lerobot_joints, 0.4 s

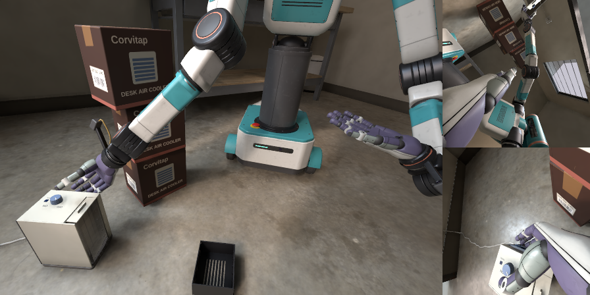R joints 75 -8 113 54 31 4 26, 587 -523 189, 74 -56 -37, -63 -39 -68, 82, tips 15 -1 122, 21 95 121, 4 96 123, -12 97 120, -28 94 102. L joints 25 31 -20 69 151 -110 77, 420 187 456, 4 -35 93, 33 89 32, 27, tips 56 -104 74, 27 -141 92, 5 -150 97, -17 -142 92, -40 -121 80. Torso joints 8. Camera 919 -44 575, -85 -19 -49, -24 97 5
{"right_j1.pos": 75.0, "right_j2.pos": -8.0, "right_j3.pos": 113.1, "right_j4.pos": 53.9, "right_j5.pos": 31.4, "right_j6.pos": 4.4, "right_j7.pos": 26.4, "right_grip.pos": 88, "right_thumb_x.pos": 15.0, "right_thumb_y.pos": -1.1, "right_thumb_z.pos": 122.1, "right_index_x.pos": 21.3, "right_index_y.pos": 94.8, "right_index_z.pos": 121.4, "right_middle_x.pos": 4.1, "right_middle_y.pos": 96.2, "right_middle_z.pos": 122.8, "right_ring_x.pos": -12.2, "right_ring_y.pos": 96.6, "right_ring_z.pos": 119.8, "right_little_x.pos": -28.0, "right_little_y.pos": 94.4, "right_little_z.pos": 102.2, "left_j1.pos": 25.2, "left_j2.pos": 31.0, "left_j3.pos": -20.0, "left_j4.pos": 69.3, "left_j5.pos": 150.7, "left_j6.pos": -110.4, "left_j7.pos": 76.9, "left_grip.pos": 29, "left_thumb_x.pos": 55.7, "left_thumb_y.pos": -103.6, "left_thumb_z.pos": 74.4, "left_index_x.pos": 26.9, "left_index_y.pos": -140.6, "left_index_z.pos": 91.6, "left_middle_x.pos": 4.9, "left_middle_y.pos": -149.7, "left_middle_z.pos": 97.2, "left_ring_x.pos": -17.2, "left_ring_y.pos": -141.7, "left_ring_z.pos": 92.3, "left_little_x.pos": -40.0, "left_little_y.pos": -121.0, "left_little_z.pos": 80.2, "t1.pos": 8.2}

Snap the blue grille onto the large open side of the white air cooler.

{"right_j1.pos": 68.9, "right_j2.pos": -8.4, "right_j3.pos": 102.5, "right_j4.pos": 49.7, "right_j5.pos": 36.6, "right_j6.pos": 8.9, "right_j7.pos": 36.5, "right_grip.pos": 76, "right_thumb_x.pos": 15.0, "right_thumb_y.pos": 4.0, "right_thumb_z.pos": 122.0, "right_index_x.pos": 21.3, "right_index_y.pos": 90.5, "right_index_z.pos": 122.6, "right_middle_x.pos": 4.1, "right_middle_y.pos": 90.2, "right_middle_z.pos": 122.9, "right_ring_x.pos": -12.2, "right_ring_y.pos": 92.2, "right_ring_z.pos": 119.9, "right_little_x.pos": -28.0, "right_little_y.pos": 90.4, "right_little_z.pos": 103.2, "left_j1.pos": 25.2, "left_j2.pos": 30.9, "left_j3.pos": -20.0, "left_j4.pos": 69.3, "left_j5.pos": 150.7, "left_j6.pos": -110.5, "left_j7.pos": 76.9, "left_grip.pos": 29, "left_thumb_x.pos": 55.3, "left_thumb_y.pos": -103.7, "left_thumb_z.pos": 74.4, "left_index_x.pos": 26.8, "left_index_y.pos": -140.6, "left_index_z.pos": 91.7, "left_middle_x.pos": 4.7, "left_middle_y.pos": -149.0, "left_middle_z.pos": 97.8, "left_ring_x.pos": -17.1, "left_ring_y.pos": -141.6, "left_ring_z.pos": 92.4, "left_little_x.pos": -40.0, "left_little_y.pos": -120.5, "left_little_z.pos": 79.9, "t1.pos": 8.2}
